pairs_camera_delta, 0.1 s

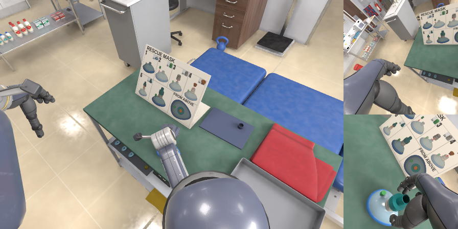R -21 121 902, 5 62 79, 9 -79 61, 55, tips 15 11 124, 24 81 125, 6 81 125, -10 40 66, -21 39 60. L -346 2 549, 5 61 79, 16 77 -61, 96, tips 15 12 123, 21 -106 124, 4 -106 125, -13 -107 122, -28 -104 102. Base. Camera 888, -5 -61 -79

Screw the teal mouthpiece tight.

R: position x=+1 y=-2 z=+1 rotation rx=-0.9 ry=-14.4 rz=-17.9 grip=+1 thumb thumb_x=+0 thumb_y=+0 thumb_z=+0 index index_x=+0 index_y=+0 index_z=+0 middle middle_x=+0 middle_y=+0 middle_z=+0 ring ring_x=+0 ring_y=+0 ring_z=+0 little little_x=+0 little_y=+0 little_z=+0 | L: position x=+0 y=+0 z=+0 rotation rx=+0.0 ry=+0.0 rz=+0.0 | base forward=+0 left=+0 turn_left=+0.0
